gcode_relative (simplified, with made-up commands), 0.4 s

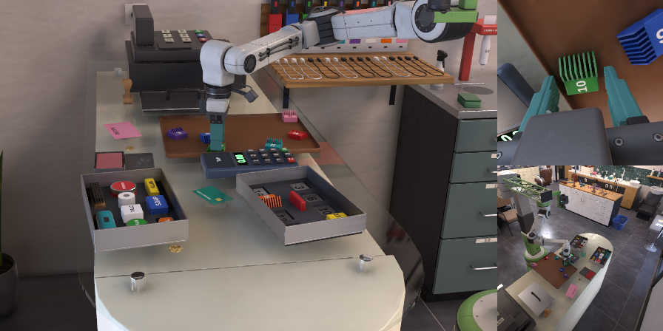R 821 -180 1032, 0 0 -100, -26 -97 0, 54. Base. Camera 1082 1466 1660, -19 -90 -38, -98 19 3

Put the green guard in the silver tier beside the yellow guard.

G91 G1 X0.3 Y0.0 Z-1.8 A0.0 B0.1 C0.0 S35.2
